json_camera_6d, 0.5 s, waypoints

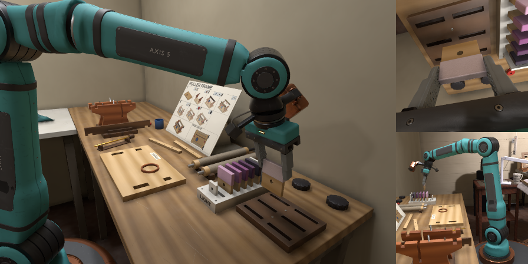R 177 82 534, 23 87 44, -53 -27 81, 61. Camera 386, 2 -95 -31
{"arm": {"position": [0.177, 0.082, 0.534], "rotation": [-0.817, 0.421, -0.394, -0.527, -0.269, 0.806], "gripper": 0.061}}

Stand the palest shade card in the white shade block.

{"arm": {"position": [0.076, 0.046, 0.593], "rotation": [-0.815, 0.414, -0.406, -0.536, -0.273, 0.799], "gripper": 0.052}}
